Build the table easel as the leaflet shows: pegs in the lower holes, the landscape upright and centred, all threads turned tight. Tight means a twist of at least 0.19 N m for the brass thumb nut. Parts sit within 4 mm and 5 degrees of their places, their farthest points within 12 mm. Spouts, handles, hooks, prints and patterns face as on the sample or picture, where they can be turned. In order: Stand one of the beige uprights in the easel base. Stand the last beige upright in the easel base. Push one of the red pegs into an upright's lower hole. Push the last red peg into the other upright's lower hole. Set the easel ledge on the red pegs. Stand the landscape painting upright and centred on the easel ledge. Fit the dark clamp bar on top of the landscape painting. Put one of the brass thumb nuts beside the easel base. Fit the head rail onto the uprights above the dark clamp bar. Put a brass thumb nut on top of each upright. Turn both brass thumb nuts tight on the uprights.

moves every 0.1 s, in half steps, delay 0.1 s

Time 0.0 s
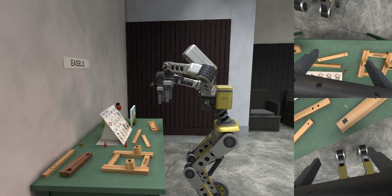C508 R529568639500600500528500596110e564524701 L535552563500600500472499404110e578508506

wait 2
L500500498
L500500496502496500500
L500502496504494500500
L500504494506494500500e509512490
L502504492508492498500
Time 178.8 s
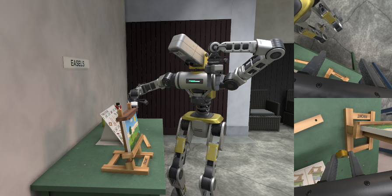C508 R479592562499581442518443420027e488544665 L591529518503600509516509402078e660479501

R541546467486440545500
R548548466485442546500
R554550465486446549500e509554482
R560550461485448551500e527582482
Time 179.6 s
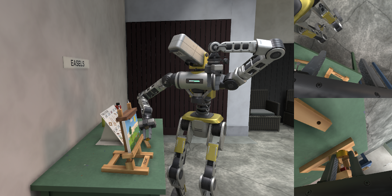C508 R503614546499567426596480480027e496566656 L591529518503600509516509402078e660479501

R543528477494476530500e516532481
R525516486497486519500e503514486
R511508496498494508500e498504495
R504502500499498502500
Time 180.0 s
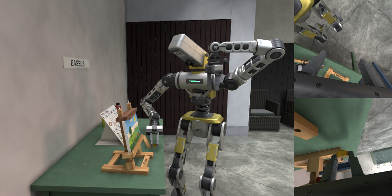C508 R511620541497564423600500496027e498571653 L591529518503600509516509402078e660479501

hold
hold
R500502500
R498506499
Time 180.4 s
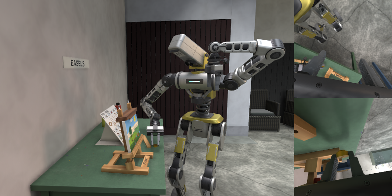C508 R512620541497563423600500497027e498571653 L591529518503600509516509402078e660479501

R500512500
R500516500
R499522502
R499524502
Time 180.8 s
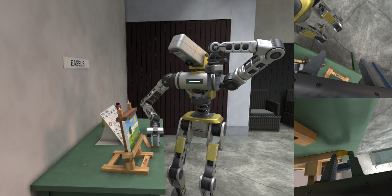C508 R511624541497563423600500497027e499572653 L591529518503600509516509402078e660479501

R502520501e500502496
R502514501e496498496
R498510499
R498506499500500500521
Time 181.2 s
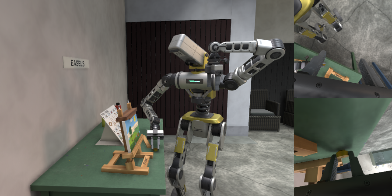C508 R512627541498563423600500497027e499573652 L591529518503600509516509402078e660479501

R500500500
hold
hold
R499496502
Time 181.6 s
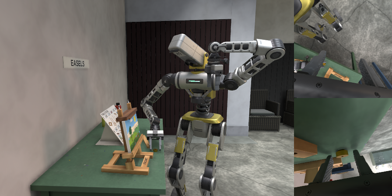C508 R512627541497563423600500497048e499573652 L591529518503600509516509402078e660479501

R500486509
R501472516501502498500
R500462522503508490500
R500456522504514479500
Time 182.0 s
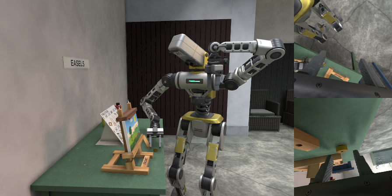C508 R512622545497564423600497494048e497569655 L591529518503600509516509402078e660479501

R500460518506524467500
R501468512510534458500
R501478507514540451500
R500486504514544446500e511514496
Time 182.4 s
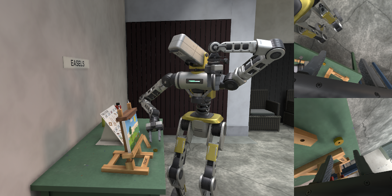C508 R512614548501571429587465466048e495566656 L591529518503600509516509402078e660479501

R499490502514548446500
R501492503515548449500
R501494503517548453500
R501496503517550453500
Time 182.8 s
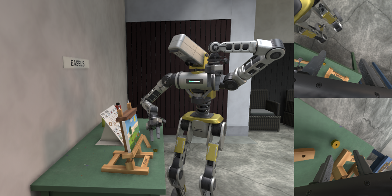C508 R512613548504577436556445437048e499571655 L591529518503600509516509402078e660479501

R501496503519552454500
R501496503520552456500e531536475
R501498503519552458500
R501500503521554459500
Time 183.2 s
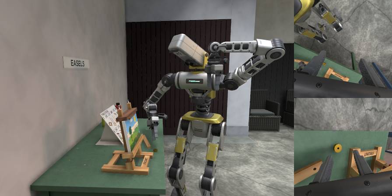C508 R512612549508583445506445417048e505578650 L591529518503600509515509402078e660479501

R501498503522556462500
R501498503521558463500e532536463
R503498504523558464500
R503496504523560467500
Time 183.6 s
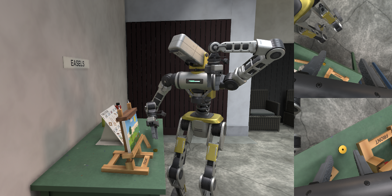C508 R513611550512590457450468419048e512586642 L591529518503600509516509402078e660479501

R502496501523560469500
R501496503522560471500
R503496504522554475500e530520459
R503496504519546480500e515512467
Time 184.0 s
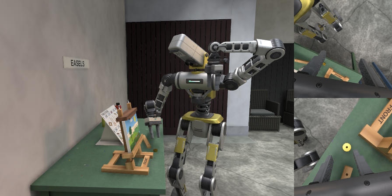C508 R513611550514593466419491442048e518591633 L591529518503600509515509402078e660479501

R502496501513534487500e496502482
R502498501508520493500
R500498500504508497500e492498498
R500500500501502498500
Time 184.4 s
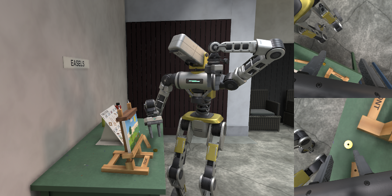C508 R513610551515594470410500457048e517591631 L591529518503600509516509402078e660479501

hold
hold
B500500499
B500500490
B499500473
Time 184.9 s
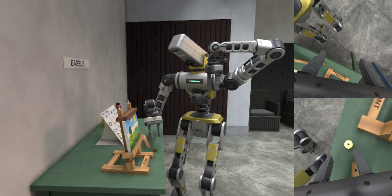C508 R513610551515594469410500457048e517591632 L591529518503600509515509402078e659479500

R499500502 B498500456
L497500501 B497500445
B497500441
B498500445
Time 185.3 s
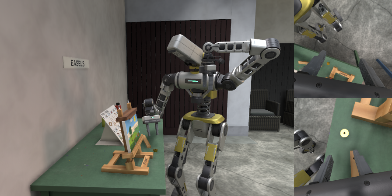C508 R508610564510594468405500470048e524591644 L580529520504600509501509400078e644479492

B498500457
B499500474
hold
R500500498 L502500498
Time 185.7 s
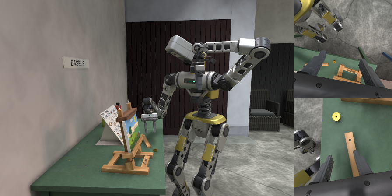C508 R505610574507594467402500481048e529591651 L572529523505600508490509401078e635479488

hold
hold
hold
R494504507
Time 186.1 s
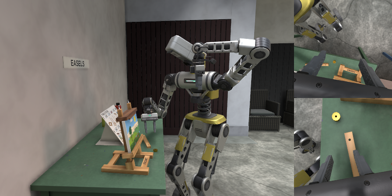C508 R505610573507594467402500481048e528591650 L572529522505600508491509401078e635479489

R490510518
R481518533
R472524545
R466528550
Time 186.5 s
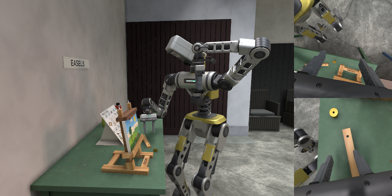C508 R502613579507594467402500481048e529589657 L572529522505600508490509401078e635479489

R469528548
R477522538500502500500
R485512523
R494506511
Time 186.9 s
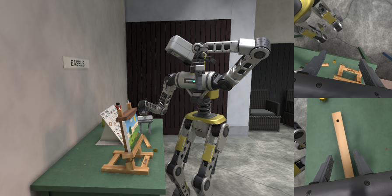C508 R496618588507594466402501481048e531586664 L572529522505600508490509401078e635479489

hold
hold
hold
hold
R500504498
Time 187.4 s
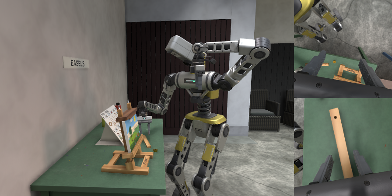C508 R496618589507594467402500482048e531586665 L572529522505600508490509401078e635479489

R501512494
R502522490
R503532488e513508488
R503536486e515510489
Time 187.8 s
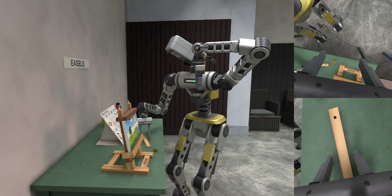C508 R496623587507594467402500482048e532587663 L572529522505600508490509401078e635479489

R503534488e510508490
R502524490500500502500
R501516494
hold
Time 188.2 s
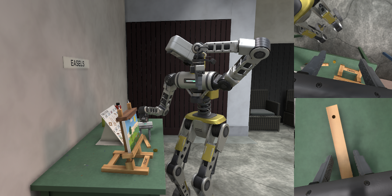C508 R496629585506594466402500481048e534588661 L572529522505600508490509401078e635479489

R500502500
R500500500500500500460
R500500500500500500460
R500500500500500500460
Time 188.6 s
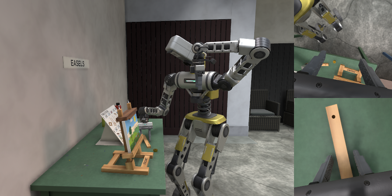C508 R496629585506594466402500481025e534588661 L572529522505600508490509401078e635479489

R500500500500500500475
R500498500
R500490500
R500478500
R500458502
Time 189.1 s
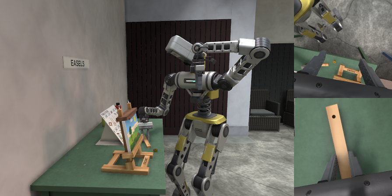C508 R497628585506594467402500481025e533588662 L572529522505600508490509401078e635479489

R500440500
R503424497500500498500
R502412490e452492483
R501406478502502498500e422478483
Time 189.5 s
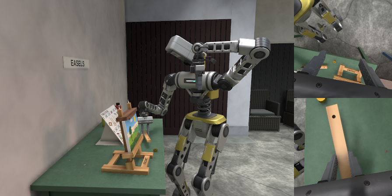C508 R497613584506594467402500482025e527587660 L572529522505600508490509401078e635479489

R503404466502504498500e401464476
R504406456501504496500e394456462
R502410445e397452448
R499414438501504496500e404446436
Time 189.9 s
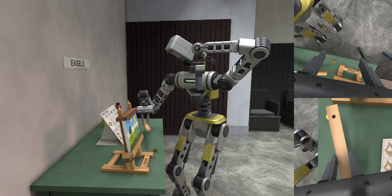C508 R497593576507594468401502484025e504578652 L572529522505600508491509401078e635479489

R498416436501504496500e414438428
R497416432499504496500e424432426
R495418429498506498500e432426426
R494420427498506498500e443420426
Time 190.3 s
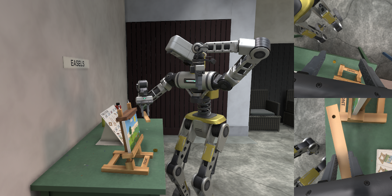C508 R497574562508595469401504487025e487563635 L572529522505600508490508401078e635479489

R492420425499504496500e454416430
R491422422499504496500e464410433
R489426422498506498500e473408435
R485428421498508498500e480402442
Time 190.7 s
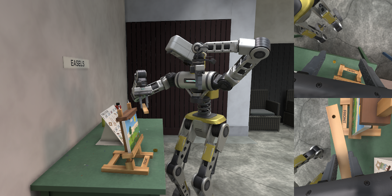C508 R495558545510595469401507491025e479543620 L572529522505600508490508401078e635479489

R481430420498508498500e493414439
R477432417499508496500e508432428
R473438416497508495500
R465446417497510497500
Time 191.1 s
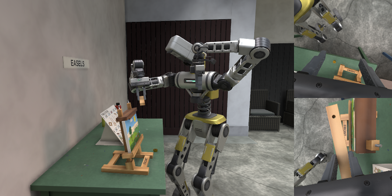C508 R491543527511594468401511497025e480527604 L572529522505600508490508401078e635479489

R455456418499512496500
R440474427499514496500
R431492440497516495500
R429510458495514495500
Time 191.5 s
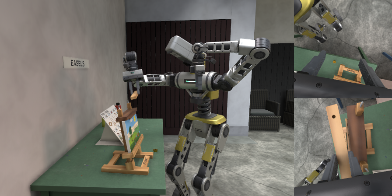C508 R480535511511594467401514507025e487517590 L572529522505600508490508401078e635479489

R436522476497512497500
R451524489498510500500
R470518497
R485510501500502500500
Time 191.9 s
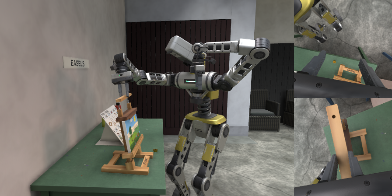C508 R468539506511593464403517515025e490515587 L572529522505600508490509401078e635479489

hold
hold
hold
R502502500
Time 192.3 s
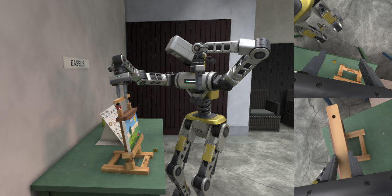C508 R467540506510593464403517515025e490515586 L572529522505600508490509401078e635479489

R504506501
R503510503
R505512503498500500500
R506516501
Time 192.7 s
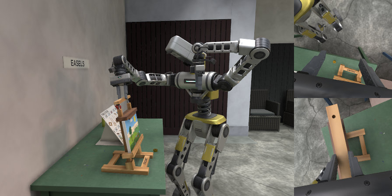C508 R468542507510593464403517515025e488518588 L572529522505600508490509401078e635479489

R504518501
R502518500
R502520498
R500518498
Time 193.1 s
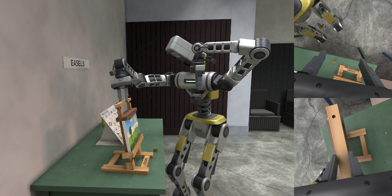C508 R468546506511593464403517515025e488521589 L572529522505600508490509401078e635479489

R500516498
R500512498
R500508498
R500506498
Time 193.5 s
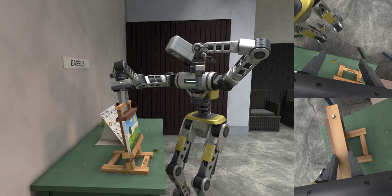C508 R468548506510593464403517515025e488522589 L572529523505600508490509401078e635479489

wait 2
E492496
E469485
E437469
E405454
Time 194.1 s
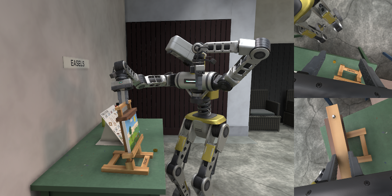C508 R468548506510593464403517515025e488522589 L572529522505600508490509401078e635479489

E382443
E374439
E382443
E406455
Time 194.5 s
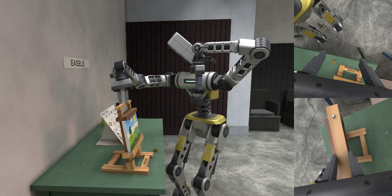C508 R468548506510593464403517515025e488522589 L572529523505600508490509401078e635479489

E441472
hold
hold
hold
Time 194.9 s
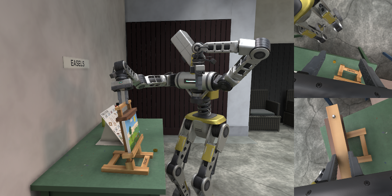C508 R468548506510593464403517515025e488522589 L572529522505600508490509401078e635479489

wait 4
R502504499
R502502499
R502502499500500500521
hold
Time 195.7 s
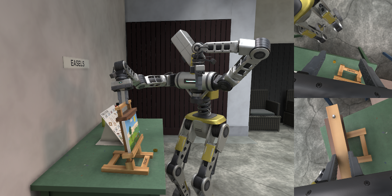C508 R468548506510593464403517515040e487522589 L572529522505600508490509401078e635479489

R500500500
hold
hold
R500494500
R498486501
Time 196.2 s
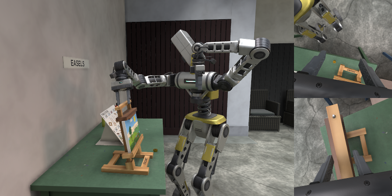C508 R468548506510593464403517515046e488522589 L572529522505600508490509401078e635479489

R493474507500502500500
R483466517500506497500
R472466537502512496500
R467474557504518495500e473490541
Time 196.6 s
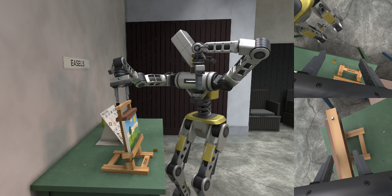C508 R465541510510593464404518520046e486519591 L572529522505600508490509401078e635479489

R465494579505522494500e462508564
R464510591507524493500
R468522601507524493500
R477524602507524493500
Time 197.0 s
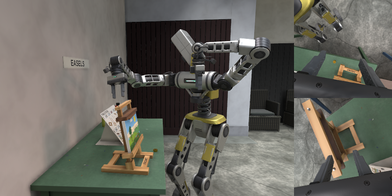C508 R457542530508594466410521538046e478523607 L572529522505600508490509401078e635479489

R482524603505522494500
R485526604505520494500
R488528604507520493500
R492528603508520494500
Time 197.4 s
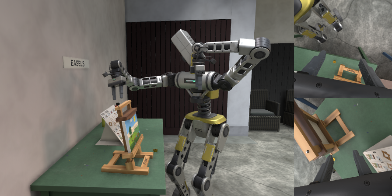C508 R454548553507595469418524553046e475530628 L572529522505600508490509401078e635479488

R494528602507518495500e505512597
R494530602505518494500
R495532604505518494500
R497532603507518495500
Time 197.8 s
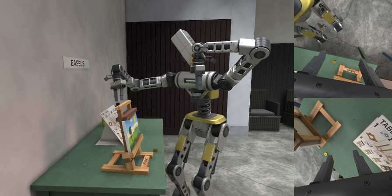C508 R453554575506596472428524565046e478533649 L572529522505600508490509401078e635479488

R498532602507518495500
R499534603507516495500
R499534603507516495500
R498534602505518497500
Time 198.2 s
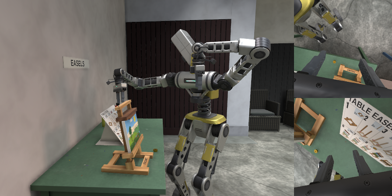C508 R453562598506597476438523575046e486530670 L572529522505600508490509401078e635479488

R500536600506518498500
R501536602508518497500
R500538600507518495500
R500540600507518495500
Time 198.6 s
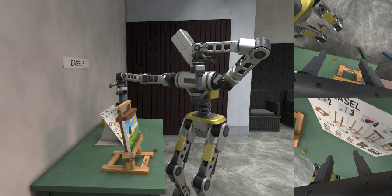C508 R453570620505598479450520584046e498519686 L572529522505600508490509401078e635479488

R500540600506518498500
R500542600506518498500e545458529
R499544599508520497500
R498546597508520497500
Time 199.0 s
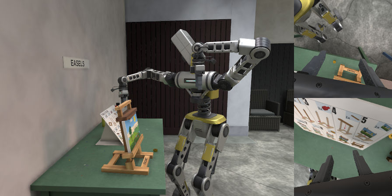C508 R453579642504598483463517591046e508509692 L572529522505600508490509401078e635479488

R499548599508520497500
R498548597507522500500
R495552594509524499500
R493556591509526499500
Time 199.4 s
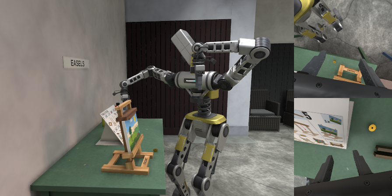C508 R452591666503599489481512598046e511505694 L572529522505600508490509401078e635479488

R488564584509528499500
R482568579509532499500
R473574563510536500500
R466578546511538502500
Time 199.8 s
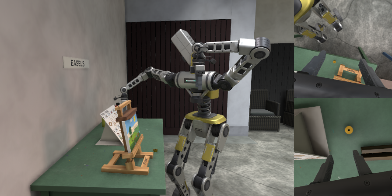C508 R448605681502600494503506600046e507510692 L572529522505600508490509401078e635479488

R462572522510536500500
R463560504508532501500
R471542494507522503500
R481524491504514502500
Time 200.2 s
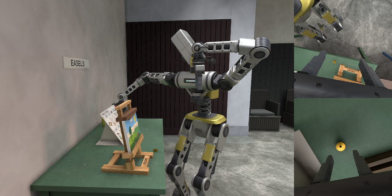C508 R441618683501600500526500597046e499521687 L572529522505600508490509401078e635479488

R491510494
hold
hold
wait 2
R500506500 L494508502500506500470
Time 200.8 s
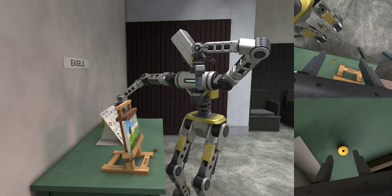C508 R440619682500600500528500596046e498522686 L572529522505600508490509401078e635479488

R500514500 L488520504501512502500
R500526500 L477536509500522503500
R500534500 L465552513500534503500
R501536502 L453568516501544504500
